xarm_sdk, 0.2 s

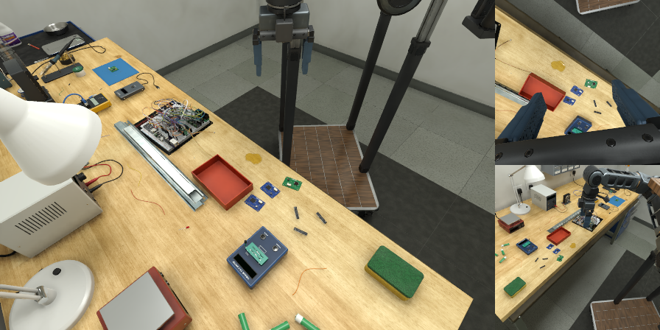R 609 -339 293, 0 0 -100, 0 100 0, 94. Camera 1158 -374 603, -64 -8 -77, -4 100 -7
arm.set_servo_cartesian([609.0, -339.2, 292.6, 179.9, -0.1, 180.0])
arm.set_gripper_position(850)

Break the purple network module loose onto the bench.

arm.set_servo_cartesian([608.6, -352.6, 285.7, 180.5, -0.9, 182.0])
arm.set_gripper_position(488)
